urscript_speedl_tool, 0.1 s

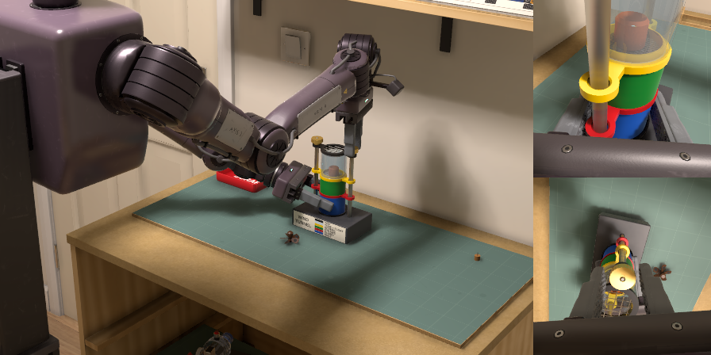R 183 695 1738, 0 100 0, -38 0 -92, 34. L 144 831 1768, 89 31 -32, -34 0 -94, 54. Base. Camera 910, 0 40 92, 100 0 0

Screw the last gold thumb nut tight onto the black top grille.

speedl(in_tool([0.000, 0.000, 0.000, -0.02, 0.01, -1.98]), a=5) # right
rq_move(177) # right
speedl(in_tool([0.000, 0.000, 0.000, 0.00, 0.00, 0.00]), a=5) # left
rq_move(152) # left
set_base([0.000, 0.000, 0.00])
